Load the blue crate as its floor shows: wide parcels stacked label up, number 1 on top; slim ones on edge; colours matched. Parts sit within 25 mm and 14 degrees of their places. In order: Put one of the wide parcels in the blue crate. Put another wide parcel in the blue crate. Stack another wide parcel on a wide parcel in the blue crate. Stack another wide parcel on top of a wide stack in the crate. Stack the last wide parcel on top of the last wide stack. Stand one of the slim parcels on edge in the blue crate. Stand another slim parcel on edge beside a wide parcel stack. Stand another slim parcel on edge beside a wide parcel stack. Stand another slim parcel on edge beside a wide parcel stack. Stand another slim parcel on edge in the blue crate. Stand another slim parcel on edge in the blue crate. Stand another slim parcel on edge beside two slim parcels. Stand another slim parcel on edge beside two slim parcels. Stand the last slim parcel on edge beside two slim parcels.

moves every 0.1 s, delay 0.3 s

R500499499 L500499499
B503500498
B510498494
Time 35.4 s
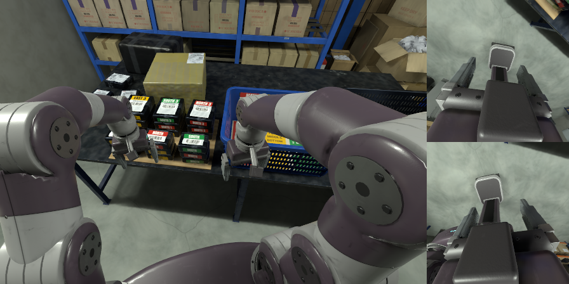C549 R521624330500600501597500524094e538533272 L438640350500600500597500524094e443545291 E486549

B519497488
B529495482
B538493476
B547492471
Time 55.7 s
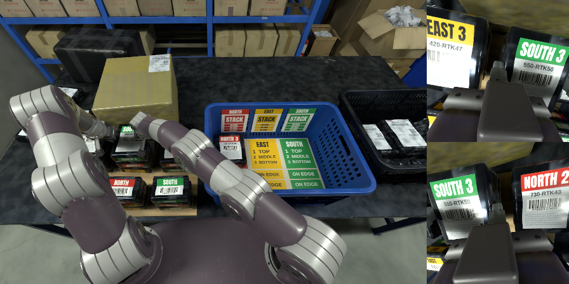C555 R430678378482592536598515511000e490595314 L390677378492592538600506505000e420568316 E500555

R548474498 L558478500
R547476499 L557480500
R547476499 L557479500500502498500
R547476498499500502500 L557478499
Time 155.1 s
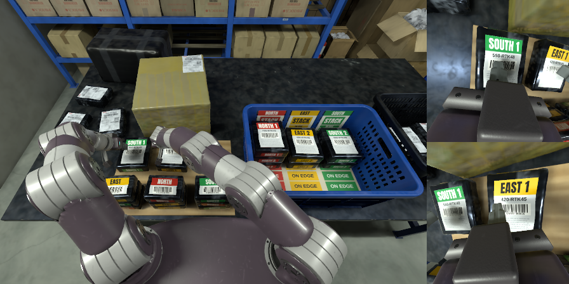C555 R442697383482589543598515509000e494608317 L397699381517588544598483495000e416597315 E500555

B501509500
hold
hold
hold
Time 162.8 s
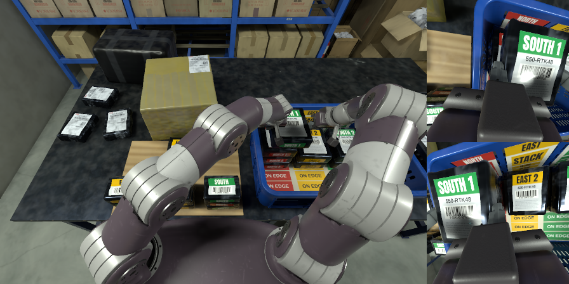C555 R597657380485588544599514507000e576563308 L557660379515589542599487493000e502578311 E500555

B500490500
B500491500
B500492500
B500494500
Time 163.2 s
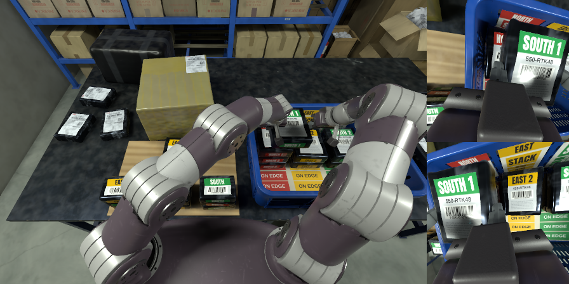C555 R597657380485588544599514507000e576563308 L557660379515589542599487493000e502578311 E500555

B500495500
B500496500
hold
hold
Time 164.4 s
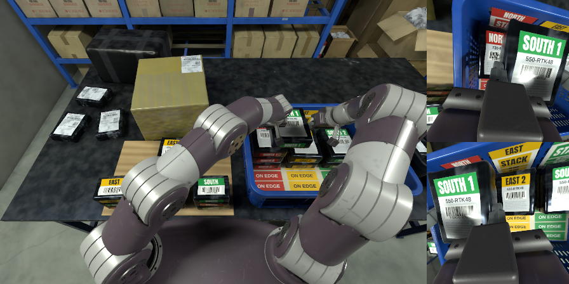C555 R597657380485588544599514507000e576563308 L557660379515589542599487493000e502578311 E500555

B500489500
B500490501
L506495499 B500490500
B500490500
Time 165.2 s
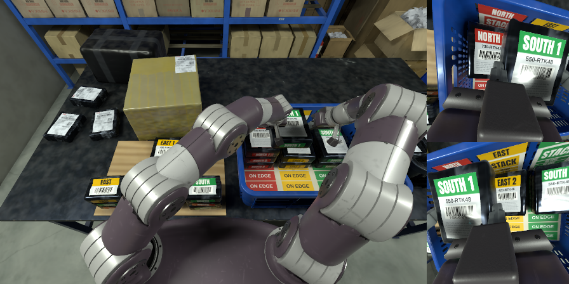C555 R597657380485588544599514507000e576563308 L557660379515589542599487493000e502578311 E500555

B500496500
hold
hold
B500499500
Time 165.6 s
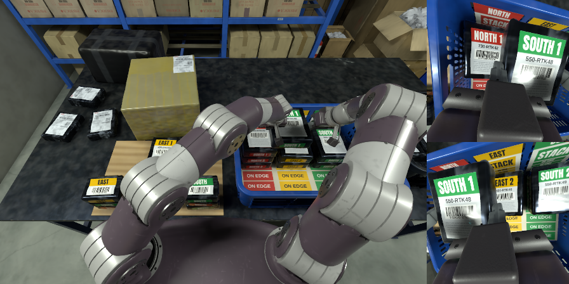C555 R597657380485588544599514507000e576563308 L557660379515589542599487493000e502578311 E500555

B500497500
B500495500
B500493500
B500492500
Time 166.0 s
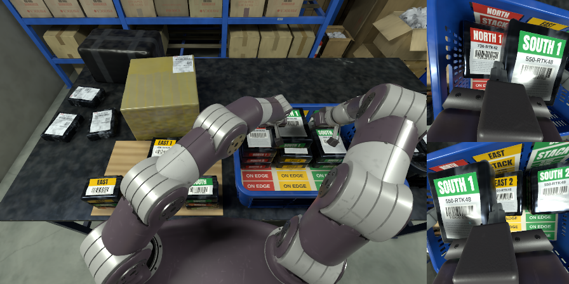C555 R597657380485588544599514507000e577563308 L557660379515589542599487493000e503578311 E500555

B500491500
B499491500
B499490500
B500490500
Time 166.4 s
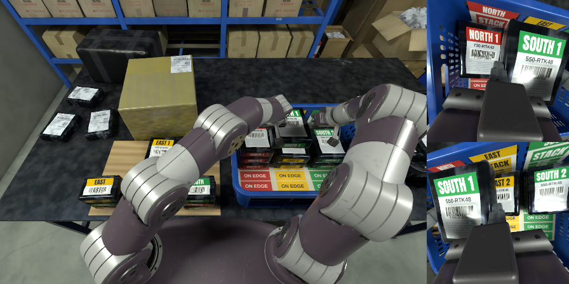C555 R597657380485588544599514507000e576563308 L557660379515589542599487493000e502578311 E500555

B501489500
B500490500
B500490500
B500491500
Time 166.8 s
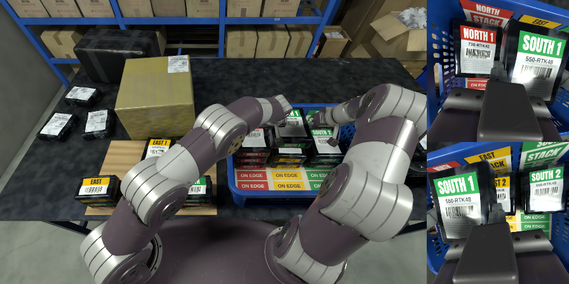C555 R597657380485588544599514507000e576563308 L557660380515589542599487493000e502578311 E500555

B500493500
B500494500
B500495500
hold
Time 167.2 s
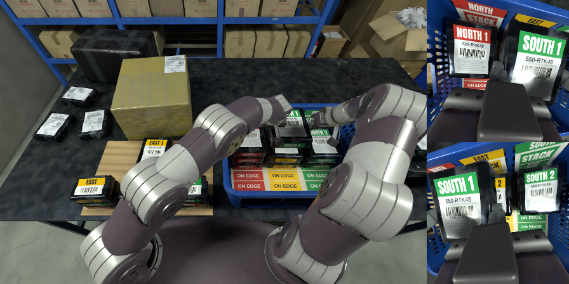C555 R597657380485588544599514507000e576563308 L557660379515589542599487493000e502578311 E500555

B500499500
hold
B500498500
B500496500
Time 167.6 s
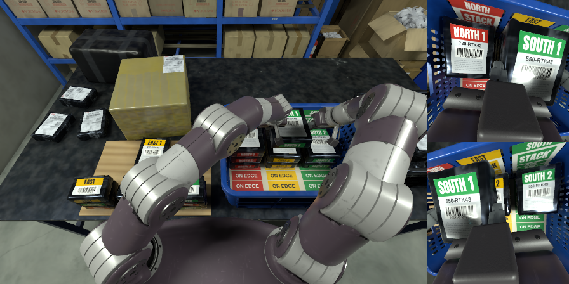C555 R597657380485588544599514507000e576563308 L557660379515589542599487493000e502578311 E500555

B500494500
B500493500
B500492500
B500491500
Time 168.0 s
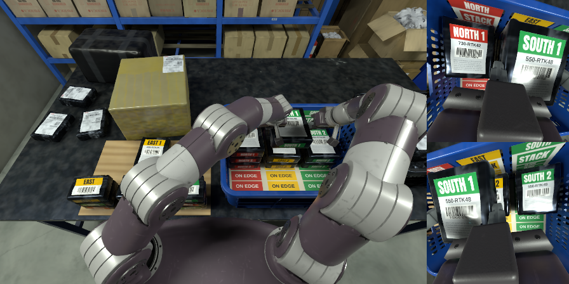C555 R597657380485588544599514507000e577563308 L557660379515589542599487493000e503578311 E500555

B500491500
B500490501
B500490500
B500490500
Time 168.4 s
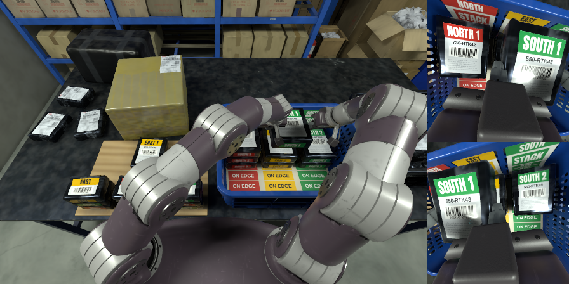C555 R597657380485588544599514507000e576563308 L557660379515589542599487493000e502578311 E500555

B500490500
B500490500
B500491500
B500493500
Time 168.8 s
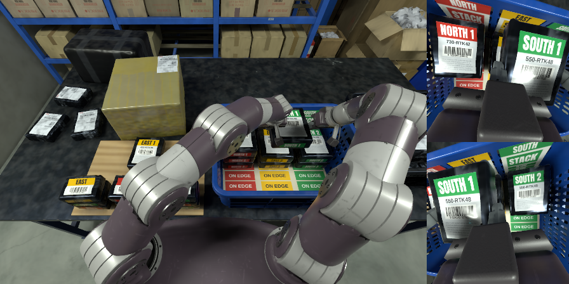C555 R597657380485588544599514507000e576563308 L557660379515589542599487493000e502578311 E500555

B500494500
B500496500
B500497500
hold
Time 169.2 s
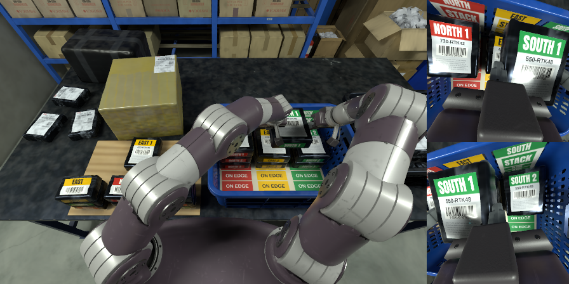C555 R597657380485588544599514507000e575563308 L557660379515589542599487493000e501578311 E500555

hold
B500498500
B500496500
B500494500
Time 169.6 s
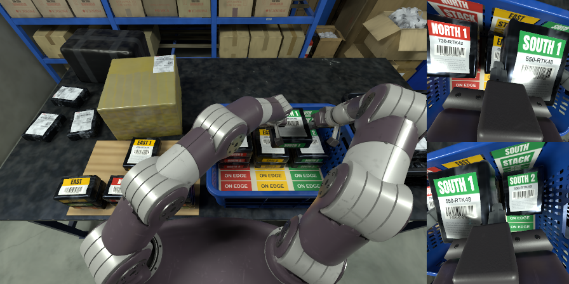C555 R597657380485588544599514507000e576563308 L557660379515589542599487493000e502578311 E500555

B500493500
B500492500
B500491500
B500490500
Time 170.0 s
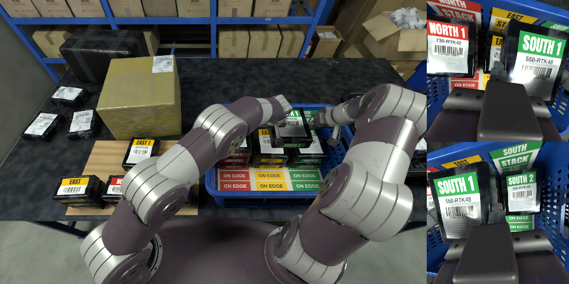C555 R597657380485588544599514507000e576563308 L557660379515589542599487493000e502578311 E500555

B500490500
B500490500
B500490500
B500490500
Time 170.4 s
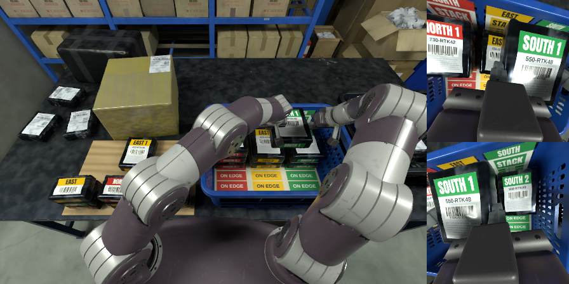C555 R597657380485588544599514507000e576563308 L557660379515589542599487493000e502578311 E500555

B500491500
B500492500
B499493500
B499494500
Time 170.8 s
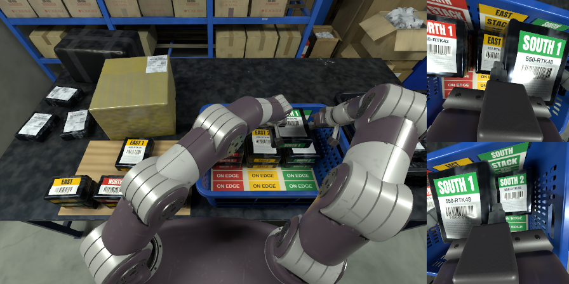C555 R597657380485588544599514507000e576563308 L557660379515589542599487493000e502578311 E500555

B500496500
hold
B500499500
B500498501
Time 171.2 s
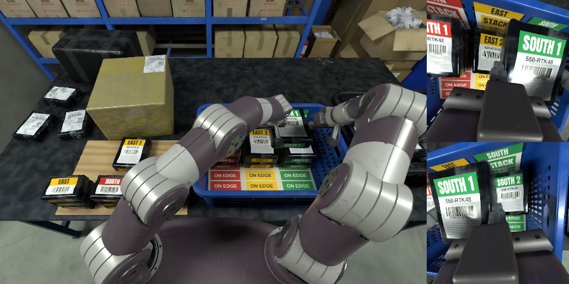C555 R597657380485588544599514507000e576563308 L557660379515589543599487493000e502578311 E500555

B500496501
B500493500
B500491499
B500490500
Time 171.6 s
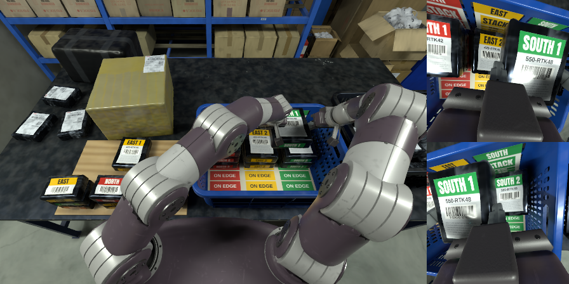C555 R597657380485589544599514507000e577563308 L557660379515589542599487493000e503578311 E500555

B500491500
B500492500
B500493500
B500495500
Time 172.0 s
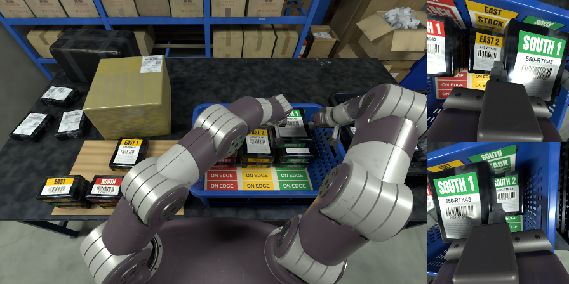C555 R597657380484588544599514507000e576563308 L557660379515589542599487493000e502578311 E500555

hold
hold
hold
hold
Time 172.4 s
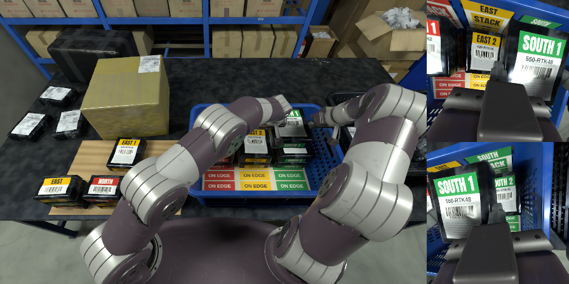C555 R597657380485588544599514507000e576563308 L557660379515589542599487493000e502578311 E500555

hold
hold
R494514501 L507509502
R494529505 L507524505501500497500
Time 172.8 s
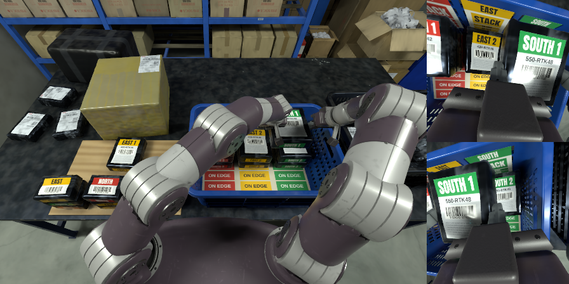C555 R597657380485588544599514507000e576563308 L557660379515589542599487493000e502578311 E500555

R495543508499497502500 L507538508501499497500
R496547509 L508542510
R495543509 L508538511
R494534508500498502500 L506529510502500497500
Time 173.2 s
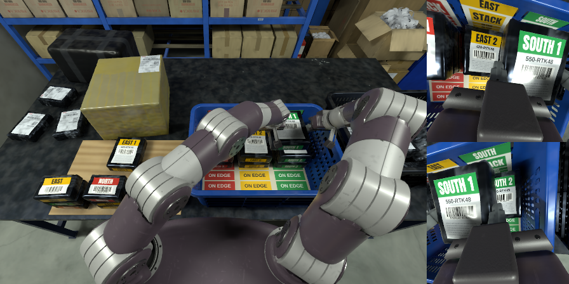C555 R598667383484589544599514508000e579571313 L558670382514589542599487495000e504586314 E500555

R492524505 L505520508
R493517502 L505513505
R495510500 L503505503
R498505498 L500499501
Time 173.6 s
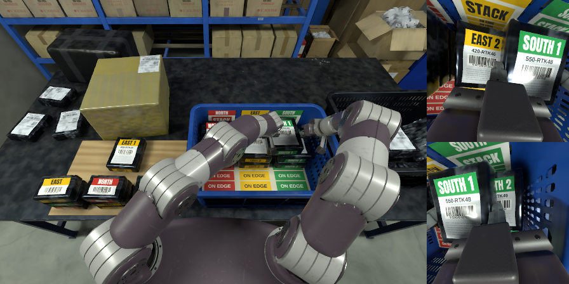C555 R598683387483588543599514509000e581584318 L558686385514589543599487496000e506601317 E500555

R500500498 L498497500501501498500
R501495498 L497497500
R501483498 L497496499501502498500
R500473498 L499495498501503497500
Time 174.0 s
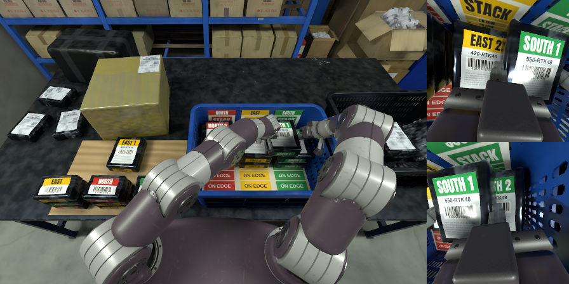C555 R599686388482588543598515510000e582587320 L558688386515589543599485495000e505602318 E500555

R499474498 L506496499501503496500
R499481498 L513497499501503496500
R500488499 L519498499500503495500
R500491499 L522498499500503495500
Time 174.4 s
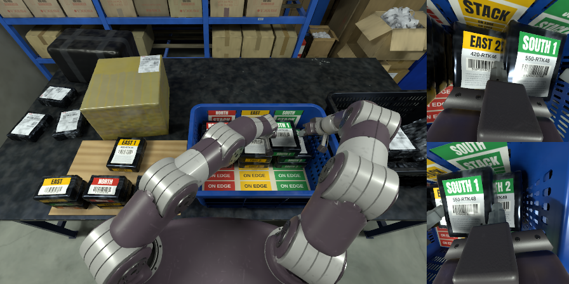C555 R600677388482588543598515510000e582581318 L559687387520588544598482491000e505600318 E500555

R499491500 L523499499500502495500
R499490499 L522499499500502495500
R499491499 L521499498500503495500
R499492499 L518498498501502495500
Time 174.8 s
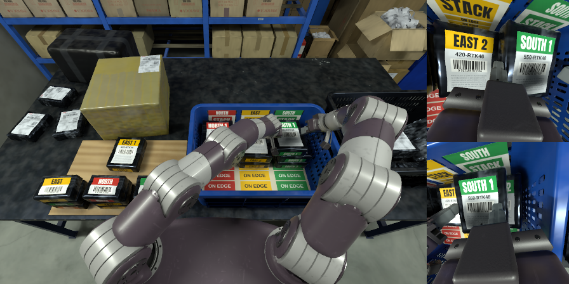C555 R600673388481588543598516510000e582578317 L568686387527586543596476488000e507606318 E500555

R498494499 L510498499501501497500
L503498499
hold
hold
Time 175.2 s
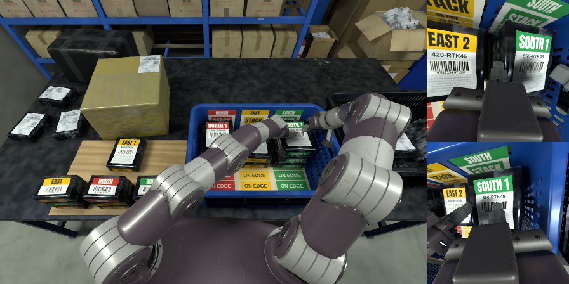C555 R600670388481588543598516510000e581576316 L575686386533584542594470485000e509612317 E500555

hold
hold
L498499498
R498499498 L497499498
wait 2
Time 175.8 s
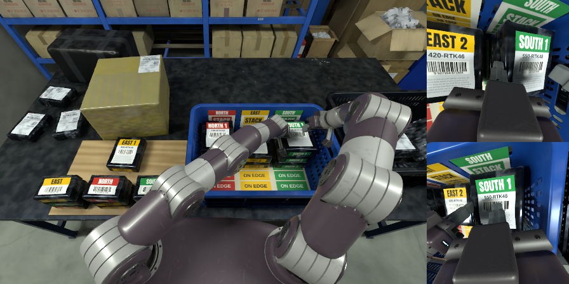C555 R600670388481588543598516510000e581576316 L575686386533584542594470485000e509612317 E500555

hold
R498498499 L495484499
R494498499499500500500 L490469498
R480496497497501500500 L475465498
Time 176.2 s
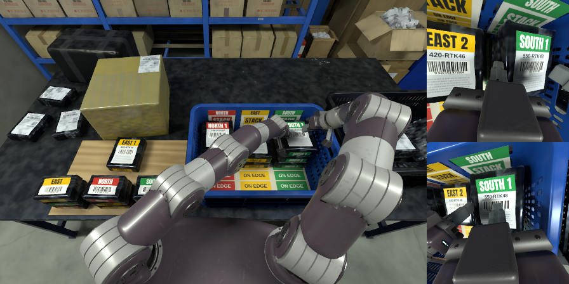C555 R599670388481588543598516510000e581576316 L575686386533584542594470485000e508611317 E500555

R465493496495501500500 L458471497499500501500
R454491496493500499500 L447478496
R450492495491500499500 L442486496499500502500
R449492495493501500500 L441490497
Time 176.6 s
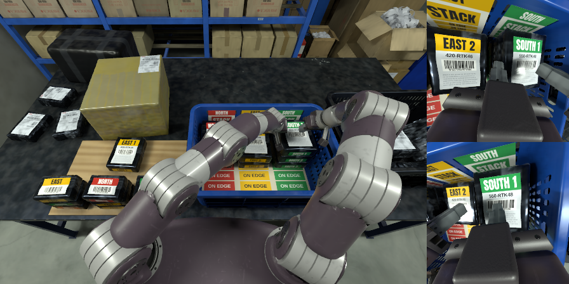C555 R591669387482590539598516509000e576573317 L565674386533584542594470485000e503592317 E500555

R450492496495501501500 L442491497498499502500
R450491497 L442490497498499502500
R450491497498500500500 L441490497499500502500
R449491497 L441490497499500502500
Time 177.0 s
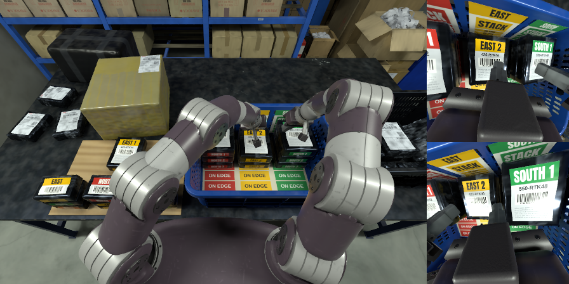C555 R571666385482594530598517506000e565566318 L542669385532585541595472486000e491576317 E500555

R449491498499501500500 L441491497499500502500
R449492497 L441491497499500502500
R449491497 L441491496499500502500
R449491497500500500500 L441491497499499502500
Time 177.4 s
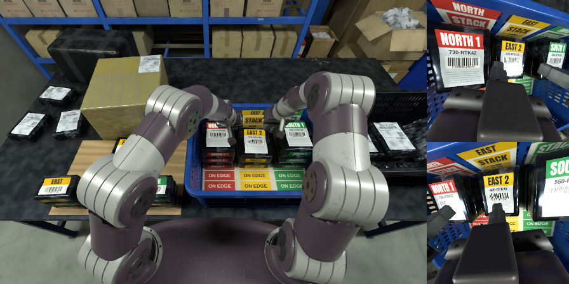C555 R549663385483594528599516505000e553562317 L518665385530586541595473486000e477568315 E500555

R450492497 L441491497499499502500
R450493498 L441492497499500502500
R450494498501501501500 L441493497499500502500
R449495499503501500500 L442495497499500503500
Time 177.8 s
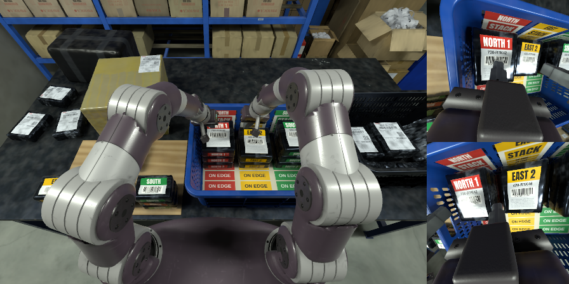C555 R528660384484594528599516504000e542559316 L494661384528587540596475487000e464564311 E500555

R449496498504501500500 L442496497
R450496499505501501500 L442497497499499502500
R450496499505500501500 L441498497499499502500
R450497499505500500500 L442498497499500502500
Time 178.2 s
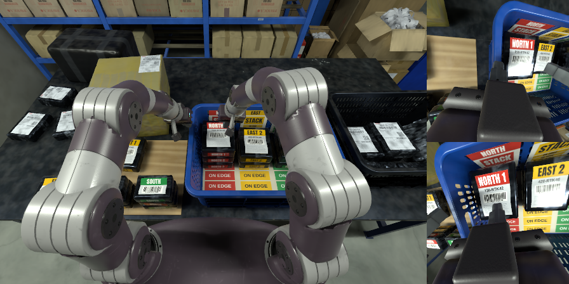C555 R506658383484594532599515503000e531559315 L470659384526588539596477486000e453563308 E500555

R450498499504501500500 L442499497499500502500
R450502498 L442503497499499502500
R451508497501501501500 L444508497499499503500
R456519498 L449519498
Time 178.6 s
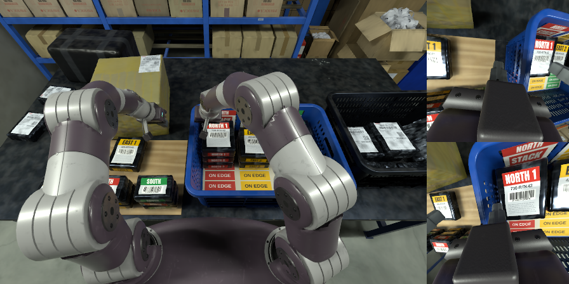C555 R484657383485591538599515503000e520562313 L445659383525589538597479487000e442563307 E500555

R461530498 L454531498499500502500
R466539498 L459539498
R469543498 L463543498
R471544498500501501500 L465544498500499502500
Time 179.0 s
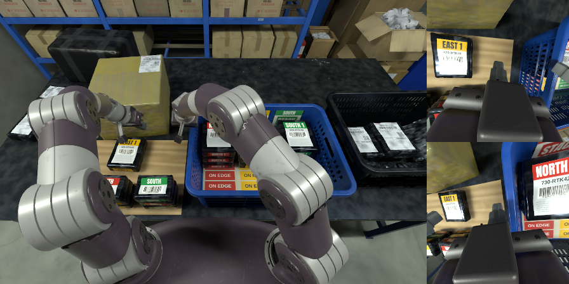C555 R465665383485591539599515502000e508572315 L423667383523590536597481488000e432571311 E500555

R471544498 L464544497
R471544498 L464543497500500502500
R472542498 L465542498500500502500
R477535498500500501500 L472535498
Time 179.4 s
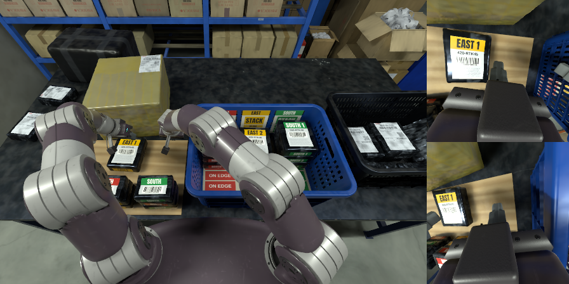C555 R451683382485591538599515501000e498591317 L408685382521591536598482488000e421586316 E500555

R484525499 L480525498
R493512499 L490512499
R500503499
hold
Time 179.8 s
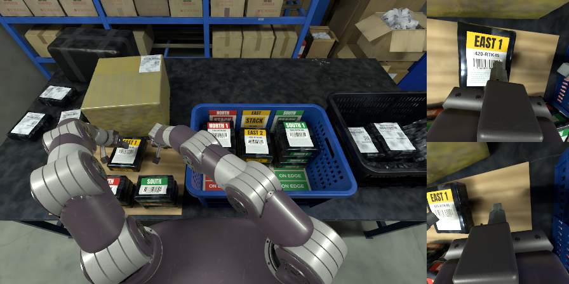C555 R441699381485591538599515501000e493611317 L396701382521591535598483488000e414601318 E500555

R502499499500500500500
hold
hold
hold
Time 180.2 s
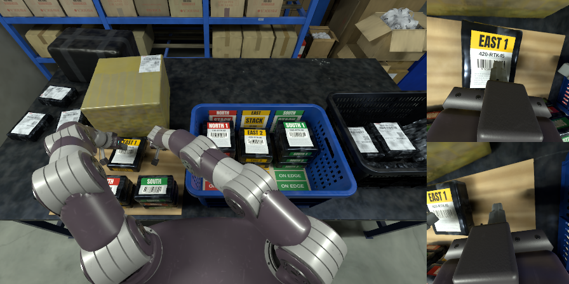C555 R440700382485591538599516501000e492613317 L395702382520591536598483488000e413602318 E500555

hold
R503498499 L502498499
R504498499 L503498499
L503498499
hold
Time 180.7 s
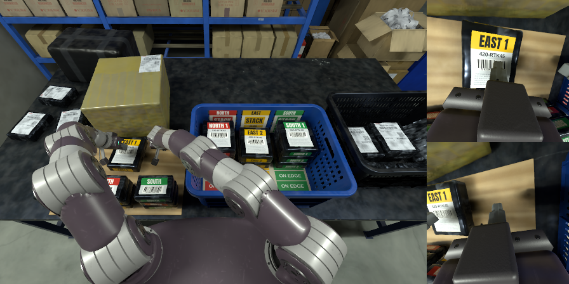C555 R440700382485591538599516501000e492612317 L395702382520591536598483488000e413602318 E500555

hold
hold
B500504500
R502499499 B500516500
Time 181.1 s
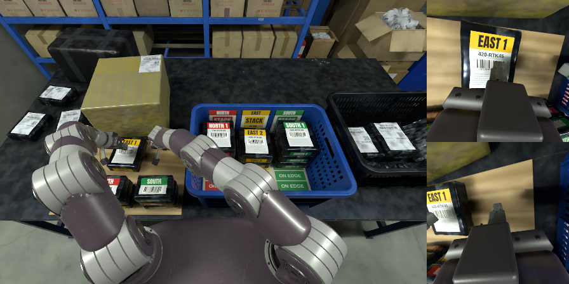C555 R441700382485591538599516501000e492612317 L396701382520591536598483488000e413602318 E500555

B500530500
B501541500
B501545500
L499500499500500500500 B501541500
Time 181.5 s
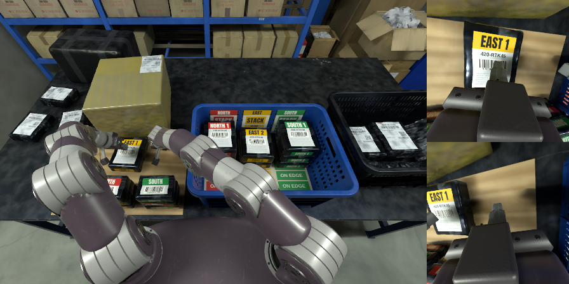C555 R439699382484591538599516501000e489612317 L394701382519591536598484488000e410602318 E500555

L502498499 B500530500
B500515500
hold
hold
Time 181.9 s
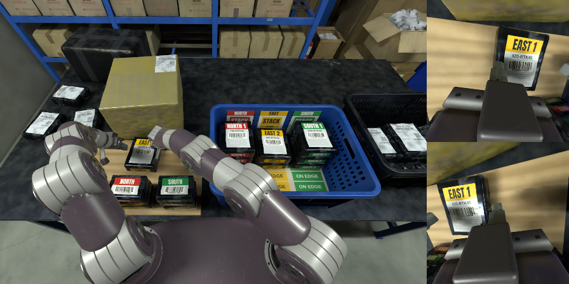C555 R442700382486591538599515501000e495612317 L397702382520591536598483488000e417601318 E500555

hold
hold
L497501499
hold
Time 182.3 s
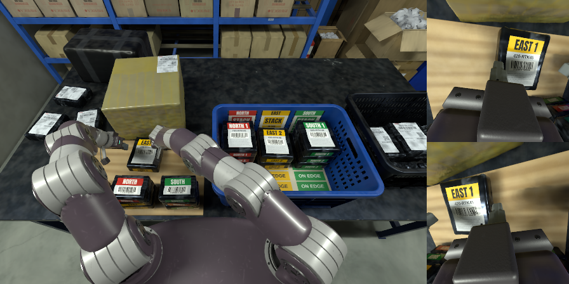C555 R440699382485591538599516501000e491612317 L395701382519591536598484488000e412601318 E500555

hold
hold
hold
R498509496 L499508500
